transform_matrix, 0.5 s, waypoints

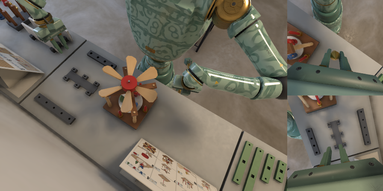R 416 -326 231, 10 28 -96, 99 -8 8, 24. L 261 242 181, -22 -8 -97, -35 93 0, 26. Base. Camera 642 237 832, -36 -18 -92, -54 84 5
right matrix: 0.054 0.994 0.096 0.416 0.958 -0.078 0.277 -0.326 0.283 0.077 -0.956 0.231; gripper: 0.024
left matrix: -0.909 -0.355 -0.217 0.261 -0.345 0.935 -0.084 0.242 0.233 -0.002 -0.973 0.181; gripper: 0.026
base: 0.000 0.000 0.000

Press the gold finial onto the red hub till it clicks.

right matrix: 0.054 0.994 0.096 0.416 0.957 -0.078 0.278 -0.326 0.284 0.077 -0.956 0.231
left matrix: -0.682 -0.712 -0.169 0.329 -0.692 0.702 -0.168 0.189 0.238 0.002 -0.971 0.296; gripper: 0.016
